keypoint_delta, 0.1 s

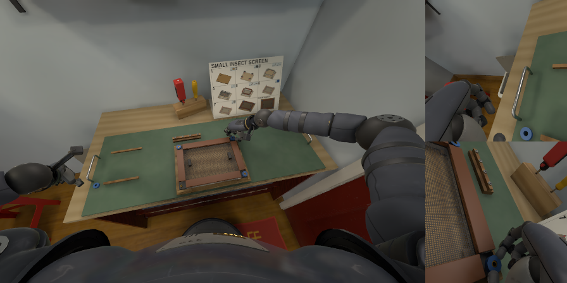R 107 602 442, 0 100 0, -83 0 56, 9, tips 18 29 107, 18 63 108, 6 45 63, -10 43 56, -22 42 51. L -512 523 193, 0 100 0, 83 0 -56, 17, tips 17 -24 106, 17 -69 108, 7 -44 74, -10 -40 66, -21 -39 60. Base. Head 0 55. Camera 1455, 0 82 57, 100 0 0

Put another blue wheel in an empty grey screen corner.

R500500500492500505507500495t500503498i501495497m500500500r500500501l501500500 L500500500504500498496500503t500501500i500498500m500500499l500500500 B500500500
